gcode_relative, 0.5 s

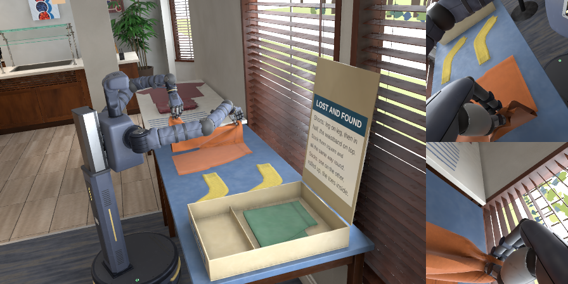R 776 -121 154, 38 1 -92, 67 68 29, 1, tips 18 31 124, 21 48 125, 4 45 124, -12 47 122, -28 49 109. L 421 41 253, -1 20 -98, 22 96 19, 0, tips 15 -43 125, 21 -57 127, 4 -57 125, -13 -49 122, -28 -50 109. Base. Camera -639 -1844 938, 53 76 -38, 79 -60 -9

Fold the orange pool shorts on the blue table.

T1 G91 G1 X5.4 Y43.5 Z0.3 A-0.3 B0.1 C3.0 S0.0
T2 G91 G1 X-2.6 Y23.2 Z-0.1 A0.0 B-0.1 C3.4 S0.0
M100 (base) 0.0 0.0 -2.8
